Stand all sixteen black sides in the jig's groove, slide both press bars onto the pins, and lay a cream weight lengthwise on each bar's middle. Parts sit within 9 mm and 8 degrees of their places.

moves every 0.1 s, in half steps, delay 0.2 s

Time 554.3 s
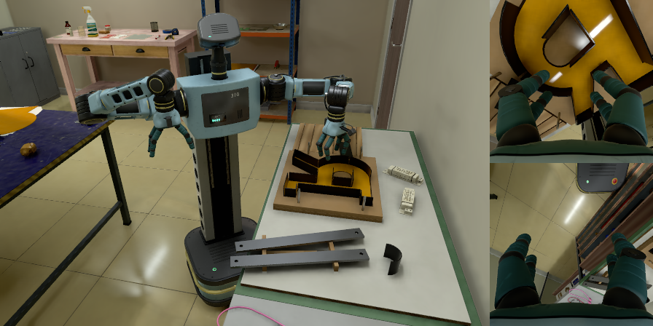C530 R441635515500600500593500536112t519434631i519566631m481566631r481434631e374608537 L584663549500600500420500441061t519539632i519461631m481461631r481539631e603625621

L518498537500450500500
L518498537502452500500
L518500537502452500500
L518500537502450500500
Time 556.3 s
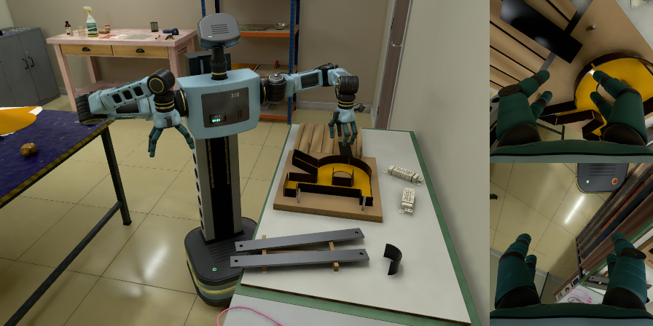C530 R441635515500600500593500536112t519434631i519566631m481566631r481434631e374608537 L600663578500600500546500411061t519539632i519461631m481461631r481539631e596621653

L516500537502450500500
L516500537502450500500
L516498537500450500500
L518498537500452500500
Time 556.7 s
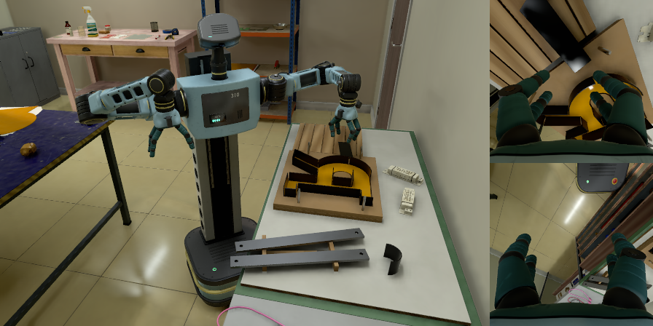C530 R441635515500600500593500536112t519434631i519566631m481566631r481434631e374608537 L603663583499600500569500427061t519539632i519461631m481461631r481539631e594620658

L518500537500452500500
L518502537500450498500
L516504537500450498500e481500525
L516508537502452500500
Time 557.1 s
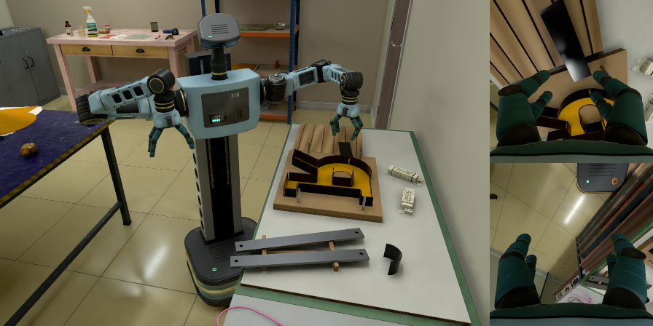C530 R441635515500600500593500536112t519434631i519566631m481566631r481434631e374608537 L606663589500600500586500449061t519539632i519461631m481461631r481539631e590619663

L516514535502454500500
L515522531500460500500
L511530527500466500500
L507544518500476500500
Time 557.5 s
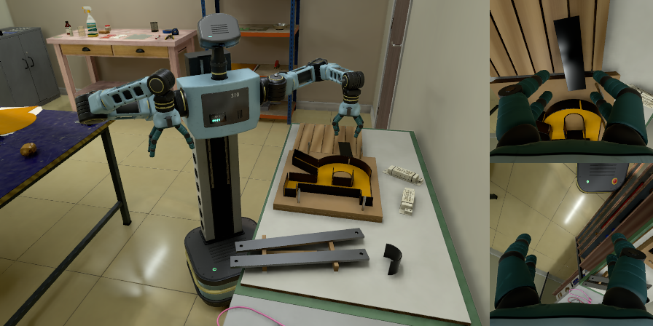C530 R441635515500600500593500536112t519434631i519566631m481566631r481434631e374608537 L609665594500600500596500473061t519539632i519461631m481461631r481539631e587619667

L503556512
L502554506
L500546504500498498500
L498530502
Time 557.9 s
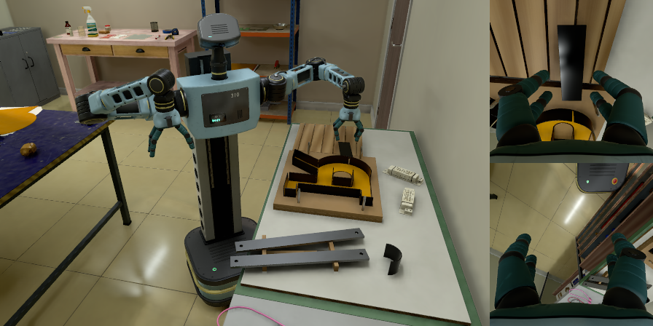C530 R441635515500600500593500536112t519434631i519566631m481566631r481434631e374608537 L610673597499600500599501484061t519539632i519461631m481461631r481539631e586618669

L498518502
hold
hold
hold
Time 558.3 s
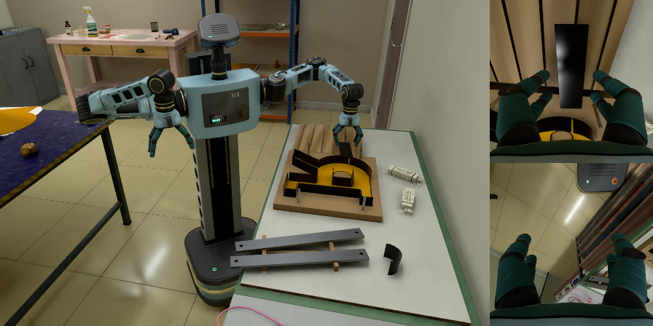C530 R441635515500600500593500536112t519434631i519566631m481566631r481434631e374608537 L610677597500600500599500484061t519539632i519461631m481461631r481539631e585618669

hold
hold
hold
L496498500
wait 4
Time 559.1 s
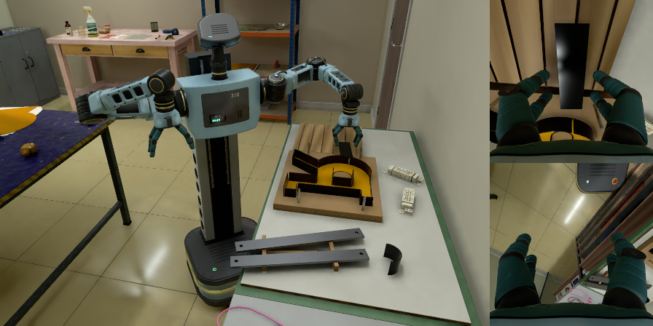C530 R441635515500600500593500536112t519434631i519566631m481566631r481434631e374608537 L610678597500600500599500484061t519539632i519461631m481461631r481539631e585618669

L498502502
L498506502
L498510502
L498512500
L500514500
L500514500
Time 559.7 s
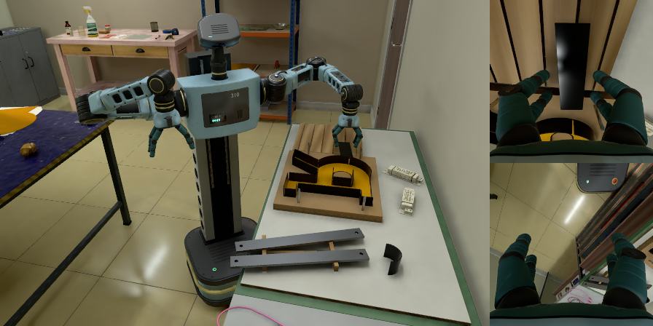C530 R441635515500600500593500536112t519434631i519566631m481566631r481434631e374608537 L610679597500600500599500484061t519539632i519461631m481461631r481539631e586618669

L500514502e502510498
L498514502e500508502
L498514500
L498514500
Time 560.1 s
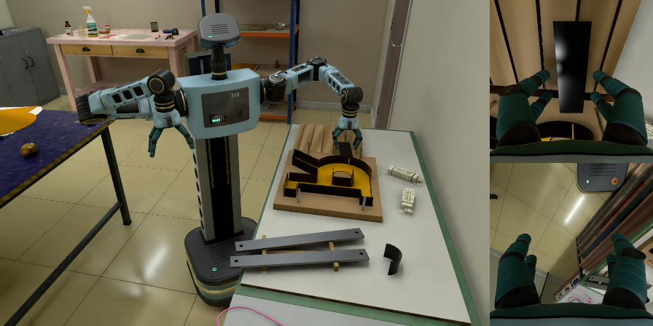C530 R441635515500600500593500536112t519434631i519566631m481566631r481434631e374608537 L610681596500600500599500484061t519539632i519461631m481461631r481539631e586619669

L498514500
L498512502
L498510502
L498506502
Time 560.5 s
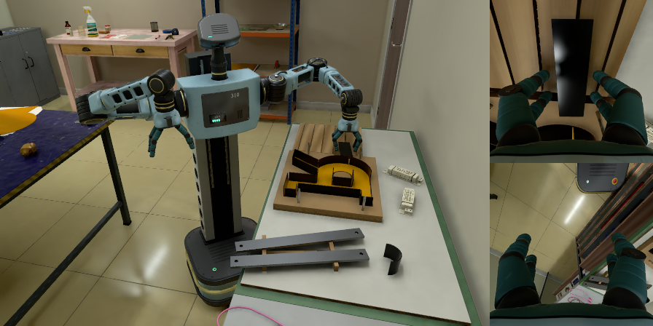C530 R441635515500600500593500536112t519434631i519566631m481566631r481434631e374608537 L610684596500600500599500484061t519539632i519461631m481461631r481539631e586619668

L498506502
hold
L500506502
hold
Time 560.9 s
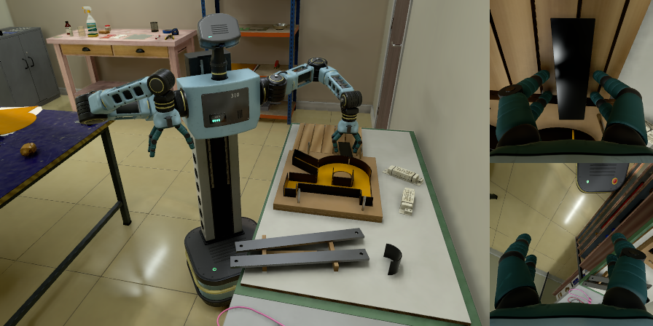C530 R441635515500600500593500536112t519434631i519566631m481566631r481434631e374608537 L609685596500600500599500484061t519539632i519461631m481461631r481539631e586619668

hold
L498498502
hold
Lt500501499
hold
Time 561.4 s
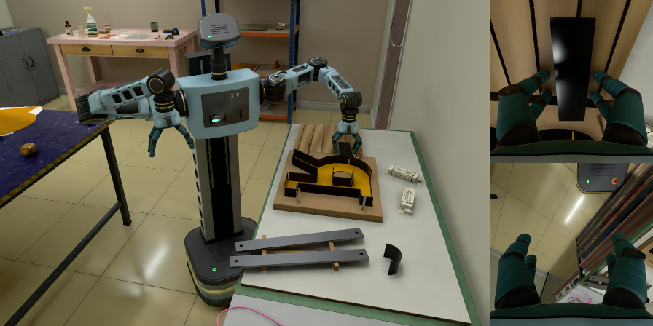C530 R441636515500600500593500536112t519434631i519566631m481566631r481434631e374608537 L610685596500600500599500484061t519539631i519461631m481461631r481539631e586619668

hold
hold
Lt500495501i500505500m500505500r500495500
hold
Lt500495500r500495500
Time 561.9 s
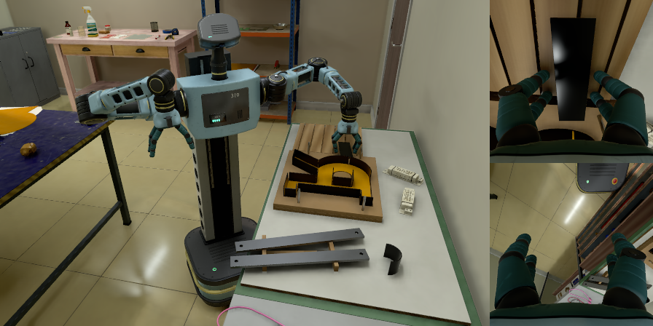C530 R441635515500600500593500536112t519434631i519566631m481566631r481434631e374608537 L609685596500600500599500484061t519539631i519462631m481462631r481538631e586619668

Lt500495500i500505500m500505500r500495500
Lt500495500i500505500m500505500r500495500
Lt500495500i500505500m500505500r500495500
Lt500499500i500505500m500501500r500499500
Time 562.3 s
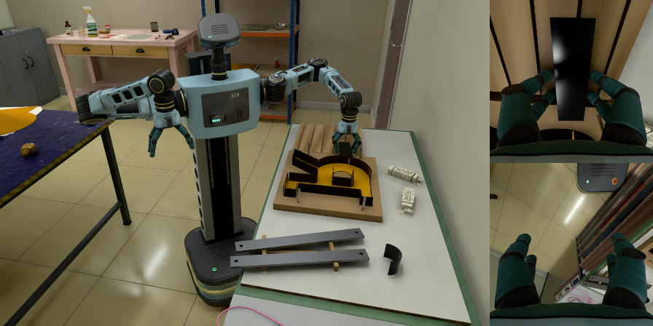C530 R441635515500600500593500536112t519434631i519566631m481566631r481434631e374608537 L609685596500600500599500484048t519532631i519467631m481467631r481532631e586619668

Lt500495499i500508499m500508499r500493499
Lt500489497i500516496m500517496r500483496
Lt500484496i500524493m500525493r500475493
Lt500486497i500521494m500522494r500478494
Lt500495499i500511497m500514497r500487497
Li500507498m500511497
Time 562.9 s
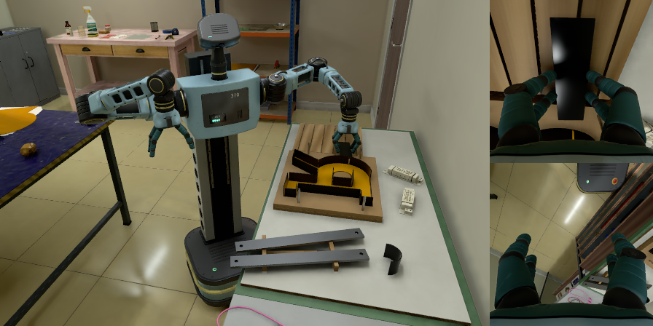C530 R441635515500600500593500536112t519434631i519566631m481566631r481434631e374608537 L609685596500600500599500484032t519524629i519476630m481472631r481528630e586618668

Lt500496499i500508498m500512497r500491498
Lt500495499i500510497m500513497r500490498
Lt500494499i500511497m500515497r500488498
Lt500493498i500512496m500516496r500487497
Lt500492498i500514496m500517495r500486496
Lt500491498m500518495r500485496
Lt500494499i500511497m500514497r500488498
L500504500t500499500i500502499m500504500r500497500
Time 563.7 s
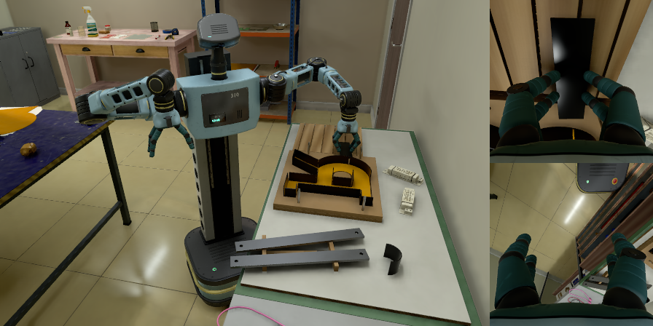C530 R441635515500600500593500536112t519434631i519566631m481566631r481434631e374608537 L609685596501600499599499484032t519525630i519477630m481474630r481524629e586618669

Lt500505501i500495501m500495502r500504502
L500502502t500506501i500493501m500493502r500506502
Lt500507501i500492501m500492502r500507501
Lt500503501m500491502r500508502
Li500498500m500492501r500509501
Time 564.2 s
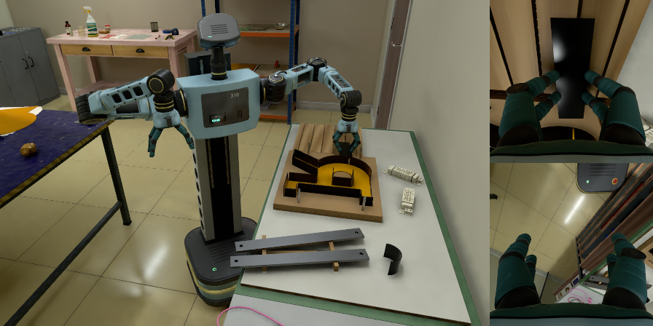C530 R441635515500600500593500536112t519434631i519566631m481566631r481434631e374608537 L609684596500600500599500484040t519529631i519473631m481475630r481525630e586619668

Lt500499500m500494501
L502502504m500499500r500508501
L502502508m500502500r500508502
L503502514
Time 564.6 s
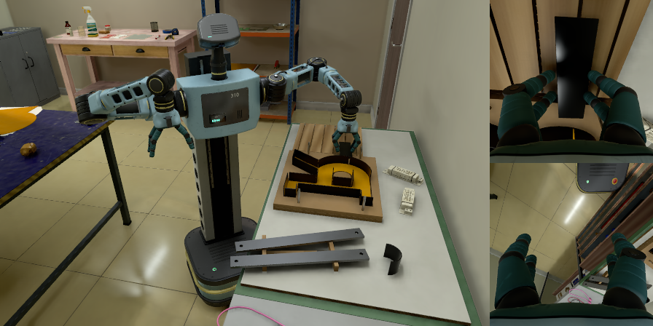C530 R441635515500600500593500536112t519434631i519566631m481566631r481434631e374608537 L609684596500600500599500484045t519531631i519469631m481467631r481529630e586618668

L503502516m500503500
L503502518
L503504520
L503504522r500502500
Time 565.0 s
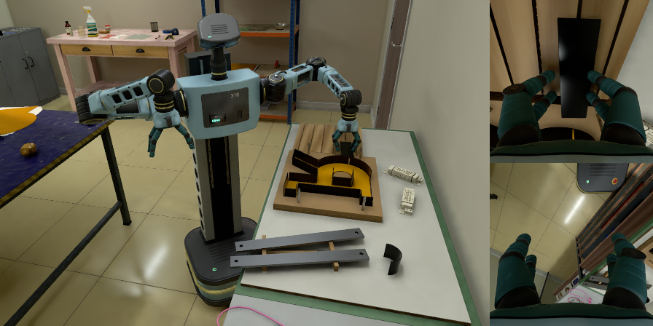C530 R441636515500600500593500536112t519434631i519566631m481566631r481434631e374608537 L610684598501600500599499484045t519530631i519469631m481469631r481533632e585618670

L503502526
L503502528r500501500
L503502530r500499500
L503502530
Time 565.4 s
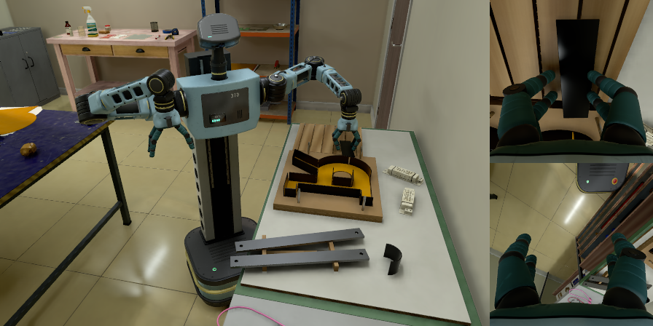C530 R441636515500600500593500536112t519434631i519566631m481566631r481434631e374608537 L610684601501600500599499484045t519530631i519469631m481470631r481534632e582617672

L503502530r500498500
L503502528r500498500
L503500526r500498500
L503502522r500498500
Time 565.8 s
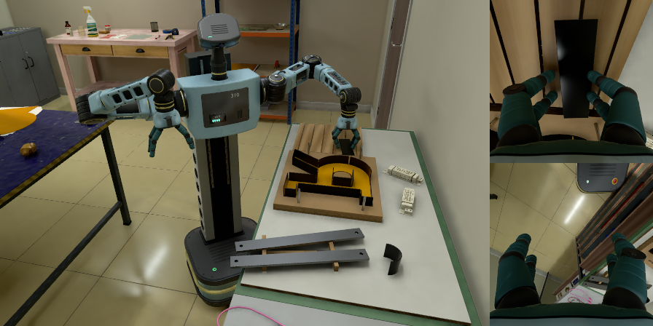C530 R441635515500600500593500536112t519434631i519566631m481566631r481434631e374608537 L611684606500600500599500484045t519530631i519469631m481470631r481533631e579616675

L503504520
L501504516
hold
hold
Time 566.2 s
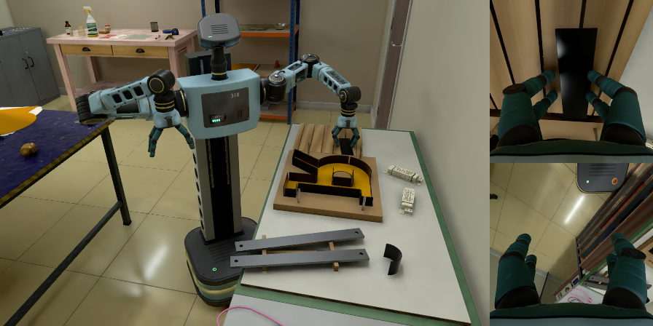C530 R441635515500600500593500536112t519434631i519566631m481566631r481434631e374608537 L612685609500600500599500484045t519530631i519469631m481470631r481531632e577616676

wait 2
Lr500499499
L500500500500500496500
L500500498498500494500
L500500498498500492500
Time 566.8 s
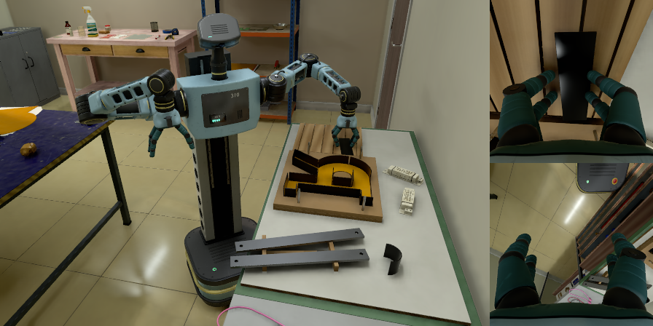C530 R441635515500600500593500536112t519434631i519566631m481566631r481434631e374608537 L612685610501600500599499484044t519530631i519469631m481470631r481530631e577616677

L500500498498500492500
L500500498498500492500
L504500498498500492500r500501501
L508500498498502494500
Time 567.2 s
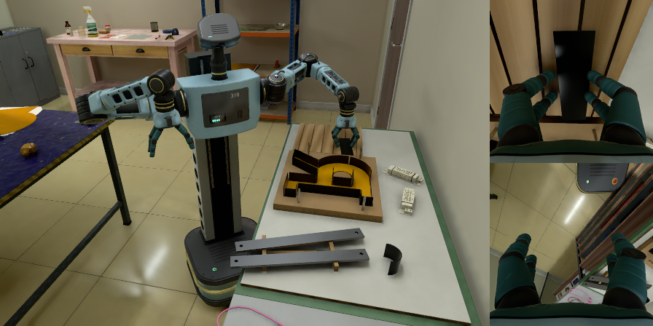C530 R441635515500600500593500536112t519434631i519566631m481566631r481434631e374608537 L612685609505600499599495484044t519530631i519469631m481470631r481530631e576615677

L516500499
L522502499500502496500
L526502497500504498500
L528502499
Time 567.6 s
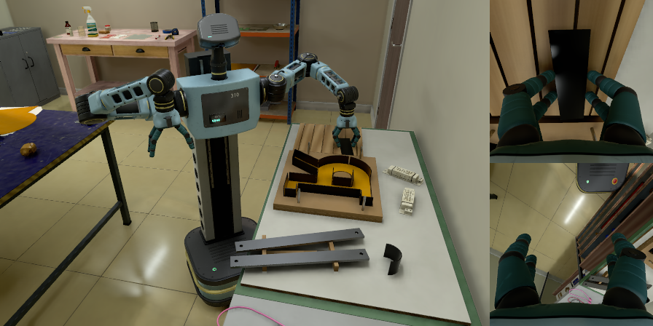C530 R441635515500600500593500536112t519434631i519566631m481566631r481434631e374608537 L614685609507600499598493483044t519530631i519469631m481469631r481531631e577615677

L530502499500504498500m500502499
L530502499500504498500
L530502499500504498500
L528502499500504498500i500501500m500501500
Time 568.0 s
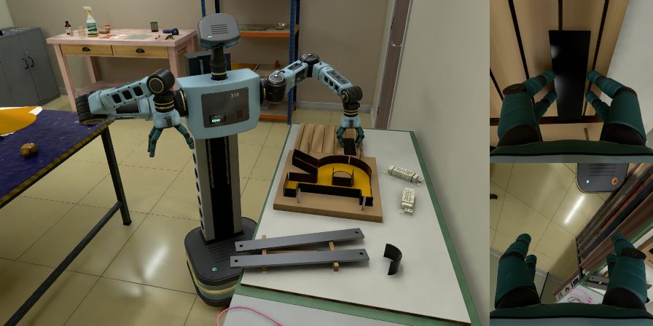C530 R441635515500600500593500536112t519434631i519566631m481566631r481434631e374608537 L619685608508600499598492481045t519530631i519469631m481470631r481531631e579616675

L528502499m500500501
L530502499498504500500i500502500
L530500499498504500500
L530502499500504498500m500503500
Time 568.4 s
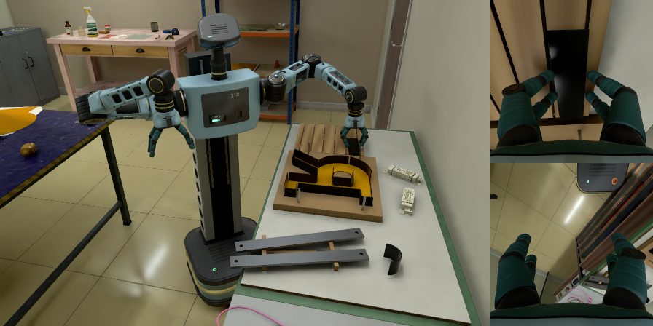C530 R441635515500600500593500536112t519434631i519566631m481566631r481434631e374608537 L623685608507600499597493479045t519530631i519469631m481467631r481531631e581616674

L526502499500504498500m500506499
L520502499m500506499e506510496
L516502501500502498500
L514502501500502498500m500505500
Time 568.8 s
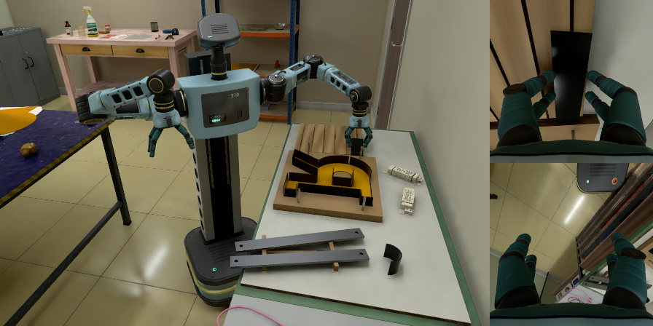C530 R441635515500600500593500536112t519434631i519566631m481566631r481434631e374608537 L627685608507600498597493477044t519530631i519470631m481468631r481531631e582617672

L512502501m500501500
L510502500m500499500
hold
Li500502501
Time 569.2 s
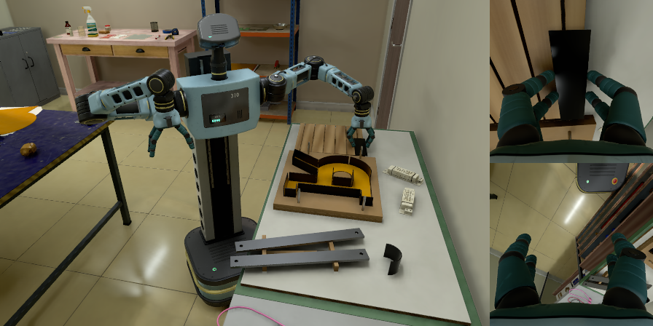C530 R441635515500600500593500536112t519434631i519566631m481566631r481434631e374608537 L629685608507600498597492476045t519530631i519469631m481472631r481531631e583618671

hold
Lm500499501
L502502502
Li500502500
hold
L502500500
L504500500i500503500
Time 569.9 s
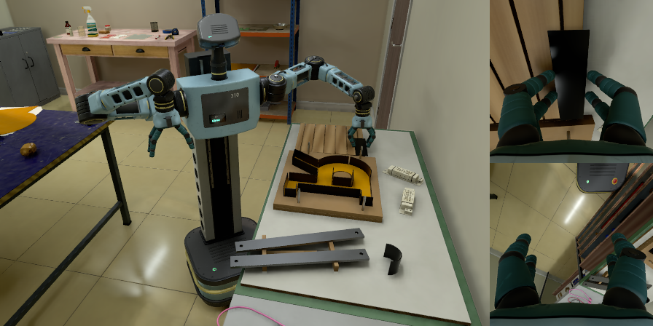C530 R441635515500600500593500536112t519434631i519566631m481566631r481434631e374608537 L630685608507600498597492476045t519530631i519469631m481470631r481531631e583618671

L506500500
L508500500i500501500m500501500
L508500498i500499500m500501499
L508500498500498498500
L508500498m500501499
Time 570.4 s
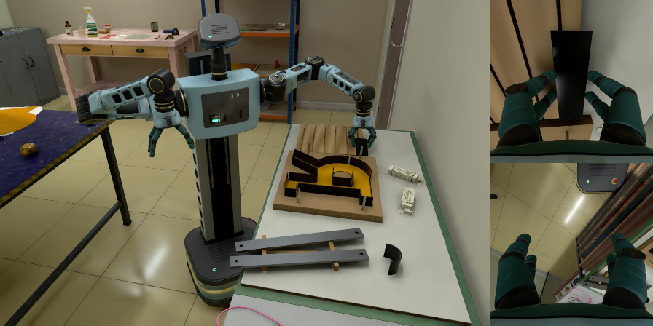C530 R441635515500600500593500536112t519434631i519566631m481566631r481434631e374608537 L631685608507600498597492476042t519530631i519471631m481469632r481531631e584618671

L508500498
hold
Lm500500501
L500500502
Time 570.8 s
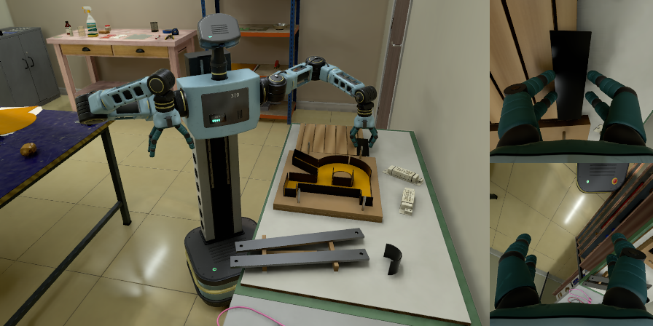C530 R441635515500600500593500536112t519434631i519566631m481566631r481434631e374608537 L632685607508600499597492477044t519530631i519470631m481470630r481531631e585618670

hold
Li500500499
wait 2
L498492502
L500484502t500499500i500501501m500502500r500498500
L500480500500498504500m500501500r500499500
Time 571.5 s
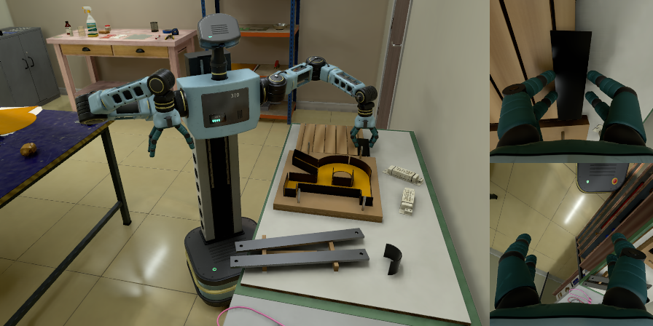C530 R441635515500600500593500536112t519434631i519566631m481566631r481434631e374608537 L632685607508600498597492477044t519530631i519470630m481470631r481531631e584618670

L502480498502500510500m500502500r500498500
L504484496505500520500t500499500i500501500m500501500
L510486496507500526500i500501500m500502500
L512490493508500534500t500495499i500507498m500507498r500492498
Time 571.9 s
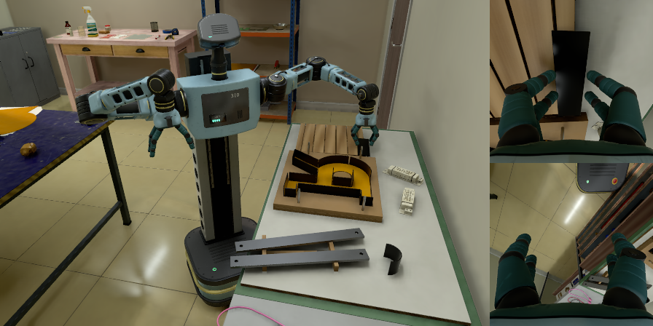C530 R441635515500600500593500536112t519434631i519566631m481566631r481434631e374608537 L633682607503600499597497477042t519529631i519471631m481472631r481529632e586618669

L512494493508500538500t500497500i500503500m500502500r500497500
L512496491508502538500t500495499i500508498m500508498r500492498
L510496492508502536500t500501500i500499500m500499500r500501500
L508498494507500530500t500500501i500500501r500501500
